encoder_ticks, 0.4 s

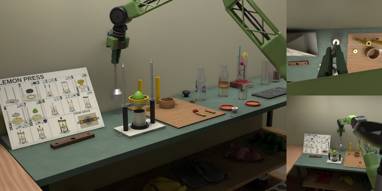R joints 7 36 76 -5 54 20, 1000 -142 256, 23 -11 -97, -42 -91 0, 11. Torso joints 560. Base. Camera 395 1438 536, 27 -93 -25, -96 -27 -3
2133,2462,2907,1986,2662,2278,11,560,0,0,2048

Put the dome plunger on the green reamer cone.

2097,2392,2934,1978,2707,2313,6,560,0,0,2048
